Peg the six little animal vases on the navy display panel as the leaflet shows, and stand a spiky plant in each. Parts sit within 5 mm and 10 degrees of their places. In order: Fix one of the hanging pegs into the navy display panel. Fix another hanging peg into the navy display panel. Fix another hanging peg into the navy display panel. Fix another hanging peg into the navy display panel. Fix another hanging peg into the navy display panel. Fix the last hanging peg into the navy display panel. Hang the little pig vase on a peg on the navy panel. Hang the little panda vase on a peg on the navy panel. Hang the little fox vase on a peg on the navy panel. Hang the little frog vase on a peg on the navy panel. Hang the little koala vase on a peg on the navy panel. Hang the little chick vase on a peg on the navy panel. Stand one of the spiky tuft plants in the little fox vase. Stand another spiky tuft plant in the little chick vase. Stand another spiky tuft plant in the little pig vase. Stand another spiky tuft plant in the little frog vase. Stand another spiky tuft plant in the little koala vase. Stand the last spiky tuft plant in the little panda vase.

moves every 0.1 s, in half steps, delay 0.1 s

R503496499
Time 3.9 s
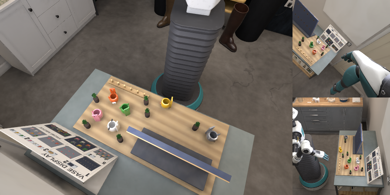C560 R418589460500600500476500403096t515488623i521606624m504606625r487607622l472604602e452601524

hold
Ri501500500r500489501l500498501
Ri502500500m501500500r500458494l502476507
Rm502500500r502437467l506446496
Rm502500500r503451448l507440468
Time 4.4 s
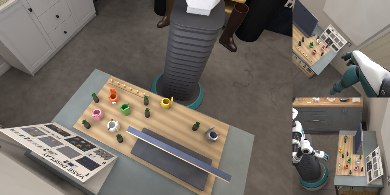C560 R418589460500600500476500403096t515488623i523605624m505606625r488560612l474574609e452601524

Ri501500500l505464455
Rl501490466
Rl500501485
Rr500500498
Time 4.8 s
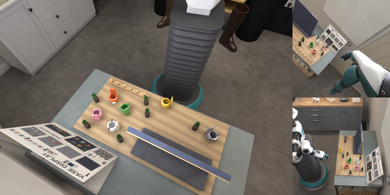C560 R418589460500600500476500403096t515488623i524605624m506606625r490539571l479538564e452601524

R503492497r500501496l500501497
R503478497r500501496e503472512
R503466499r500500498e506452520
R503462499r500500499e506450520
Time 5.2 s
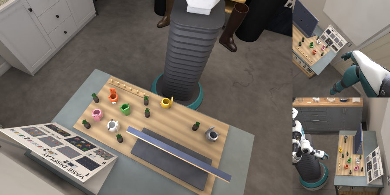C560 R418585460500600500476500403096t515488623i524605624m506606625r490540566l478539559e453596527

R502476496e503470508
Re501490503
hold
hold
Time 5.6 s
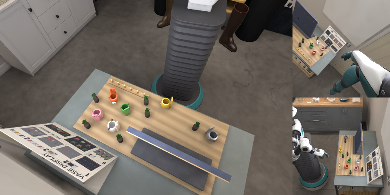C560 R418583460500600500476500403096t515488623i524605624m506606625r490540566l478539559e454592528

hold
hold
R504500495
R501512483500496500500e496510489
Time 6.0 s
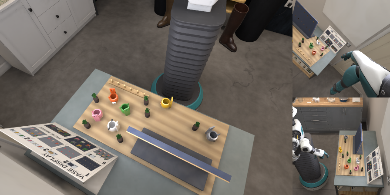C560 R418583460500600500476500403096t515488623i524605624m506606625r490540566l478539559e453592528

R496532461501490498500e495514482
R491556441499484497500e491524472
R491580422499480497500e488542457
R494610407498476495500e490558449
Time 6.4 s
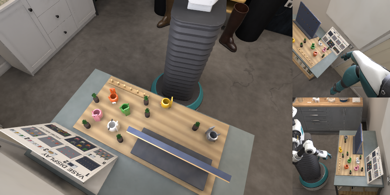C560 R416595449501600500486500401096t515488623i524605624m506606625r490540566l478539559e452598522

R500634399499474493500e494570445
R506656400497474492500e498580446
R513674407495474491500
R524694418495476491500
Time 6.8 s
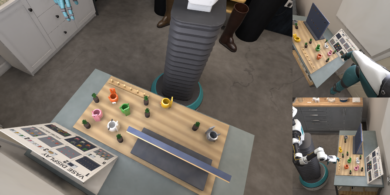C560 R417627428508600499505499400096t515488623i524605624m506606625r490540566l478539559e452614511

R537702433495478491500
R544702452495482491500
R552698468495486491500
R555682485496490494500
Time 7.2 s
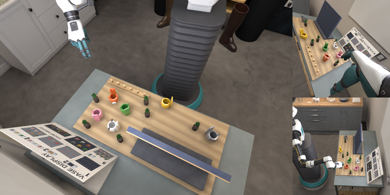C560 R424664418515599498518495402096t515488623i524605624m506606625r490540566l478539559e456630506

R555660499495492496500
R551632508497494497500
R542600510499496497500
R529564509
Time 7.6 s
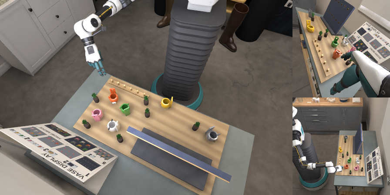C560 R435699417519598497523493403096t515488623i524605624m506606625r490540566l478539559e465648506

R517530506
R507506503500500500500
hold
R503496499
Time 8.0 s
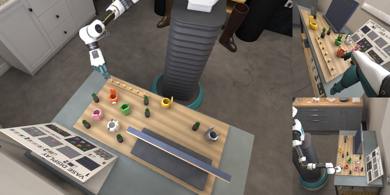C560 R437703418519598497523492403096t515488623i524605624m506606625r490540566l478539559e466650507

hold
Rt500510501i500486501m500489500
R503498497499498502500t500512501i500485501m500488500
R506502496500498504500t500514501i500488500m500488500
R509504495500498504500t500512500i500489500m500488500
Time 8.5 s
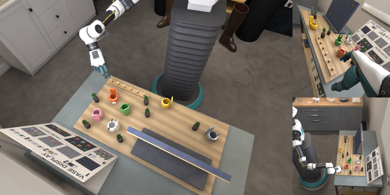C560 R437704417518598497524493403077t515500624i524590625m506594625r490540566l478539559e467651506

R509502495500498504500t500512500i500488500m500488500
R506502496500498504500t500512500i500488500m500488500
R506502496502498505500t500511500i500488500m500488500
R507502494502498505500t500510500i500488500m500488500
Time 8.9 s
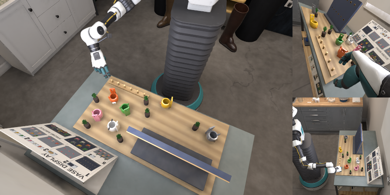C560 R438705417516599498525494404051t515513625i524577626m506581625r490540566l478539559e468652506

R507502494499498506500t500509500i500494500m500488500
R509504495499498506500t500509500i500496500m500495500
R511506496501496507500t500503500m500496500
R510506493501496507500m500499500
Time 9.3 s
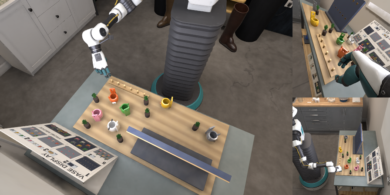C560 R439707415511599499528496404028t515525625i524568626m506568626r490540566l478539559e470654505

R510504493501498507500t500504499i500497499m500496499r500500499
R510504493501498507500t500502500i500499500m500499500r500501500
R510506493499498506500
R510506493499496506500i500501500
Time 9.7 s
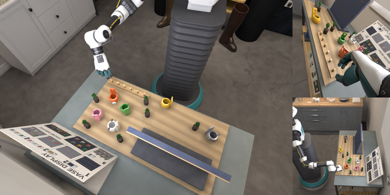C560 R440708414506600499530497405025t515527624i524566625m506566625r490541566l478539559e472657503

R509506495501498507500
R508504497r500499500
R505504498501498503500
R503504499501498503500
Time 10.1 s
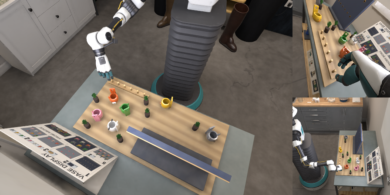C560 R441710413503600500531499405025t515526625i524567625m506566625r490540566l478539559e473658503

R503504497
R505504498499500502500
R505504498498498504500
R505504498
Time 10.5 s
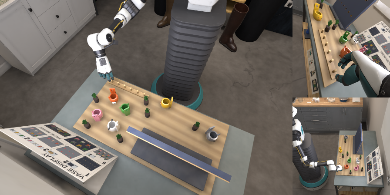C560 R442712412501600500532499405025t515526625i524567625m506566625r490540566l478539559e474659502

R504504500501500503500
hold
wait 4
R504494500
hold
